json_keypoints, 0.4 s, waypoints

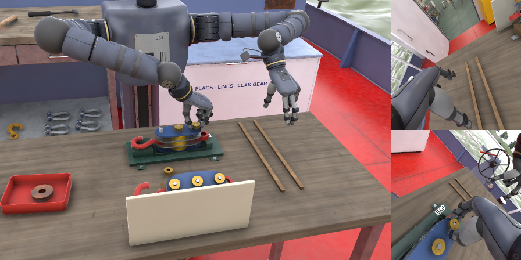R 425 53 94, 0 0 -100, -16 99 0, 20, tips 15 29 124, 24 64 125, 6 64 125, -10 43 56, -22 42 51. L 511 291 143, 2 0 -100, -99 -13 -2, 96, tips 16 12 123, 24 -106 124, 7 -106 126, -10 -40 66, -21 -39 60. Base. Camera 1387 -341 734, -78 32 -54, 35 93 4
{"right": {"points": [425.1, 52.9, 213.9, 427.9, 33.3, 93.8, 421.5, 73.0, 93.9], "thumb": [15.0, 28.8, 124.1], "index": [23.9, 63.8, 125.1], "middle": [6.4, 64.1, 125.3], "ring": [-10.1, 43.1, 55.8], "little": [-21.9, 42.1, 50.7]}, "left": {"points": [509.2, 291.3, 262.8, 453.9, 283.3, 141.8, 568.8, 298.9, 143.9], "thumb": [15.6, 12.1, 123.0], "index": [23.9, -105.9, 124.3], "middle": [6.8, -106.0, 125.7], "ring": [-9.7, -39.9, 66.3], "little": [-21.2, -38.8, 59.5]}, "base": [0.0, 0.0, 0.000]}

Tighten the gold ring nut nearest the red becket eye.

{"right": {"points": [424.3, 53.1, 213.7, 433.3, 31.1, 93.7, 414.0, 75.3, 93.8], "thumb": [14.8, 24.4, 124.4], "index": [23.9, 67.2, 125.1], "middle": [6.4, 67.8, 125.4], "ring": [-10.4, 42.9, 55.6], "little": [-21.4, 42.1, 50.6]}, "left": {"points": [509.1, 291.2, 262.9, 453.8, 283.2, 141.9, 568.7, 298.8, 144.0], "thumb": [15.5, 12.3, 123.4], "index": [23.8, -106.2, 124.1], "middle": [6.7, -106.2, 125.7], "ring": [-9.7, -40.0, 66.5], "little": [-20.9, -38.9, 59.1]}}
